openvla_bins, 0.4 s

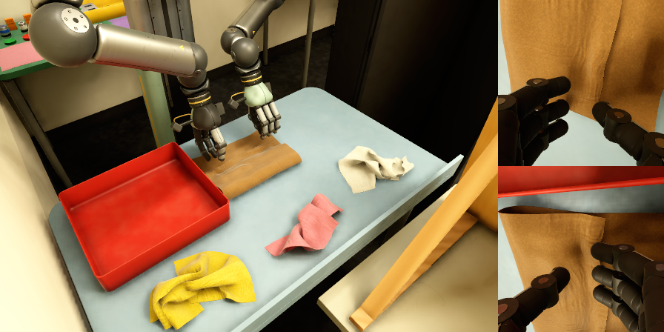R -90 -35 963, 24 87 43, -55 -25 80, 20, tips 0 -20 145, 23 18 147, 0 18 146, -23 18 147. L 47 -109 1036, 25 87 43, -55 -24 80, 21, tips 0 20 145, 23 -18 146, 0 -19 146, -23 -19 146. Base. Camera 714, -2 -71 -70

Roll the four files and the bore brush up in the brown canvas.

132 122 113 143 119 136 58 128 126 128 128 131 128 128 130 128 128 131 128 132 122 113 143 120 136 64 128 131 128 128 125 128 128 125 128 128 125 128 128 128 128
